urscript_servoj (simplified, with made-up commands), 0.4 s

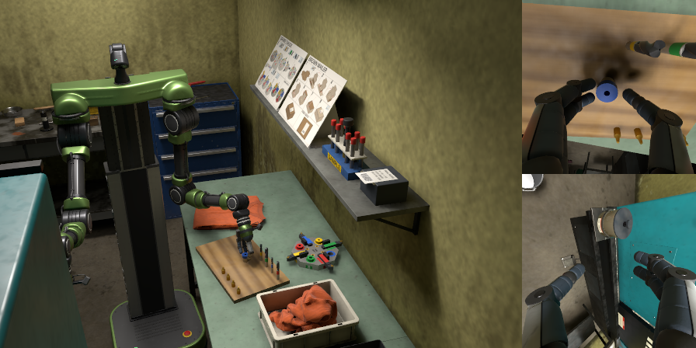R joints 10 42 73 0 -113 -5, 777 -342 250, 67 -7 -74, 74 -7 67, 70, tips 0 -44 146, 12 43 147, -12 43 147. L joints 32 -11 117 18 -70 153, 411 388 61, 0 -1 -100, 100 9 0, 39, tips 0 28 145, 12 -27 147, -12 -28 147. Torso joints 680. Base. Camera 2133 -184 1386, -83 31 -46, 36 93 -1
right: servoj([0.1826, 0.7411, 1.2741, -0.0035, -1.9698, -0.0861])
right: rq_move(114)
right: set_thumb([0.000, -0.044, 0.146])
right: set_index([0.012, 0.043, 0.147])
right: set_middle([-0.012, 0.043, 0.147])
left: servoj([0.5606, -0.1909, 2.0431, 0.3178, -1.2297, 2.6627])
left: rq_move(177)
left: set_thumb([0.000, 0.028, 0.145])
left: set_index([0.012, -0.027, 0.147])
left: set_middle([-0.012, -0.028, 0.147])
set_torso([0.680])
set_base([0.000, 0.000, 0.0000])

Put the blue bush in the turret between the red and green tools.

right: rq_move(113)
right: set_thumb([0.000, -0.045, 0.146])
right: set_index([0.012, 0.044, 0.147])
right: set_middle([-0.012, 0.044, 0.147])
left: servoj([0.5600, -0.1944, 2.0369, 0.3189, -1.2189, 2.6597])
left: rq_move(190)
left: set_thumb([0.000, 0.023, 0.145])
left: set_index([0.012, -0.022, 0.147])
left: set_middle([-0.012, -0.022, 0.147])
set_base([0.000, 0.000, -0.0001])
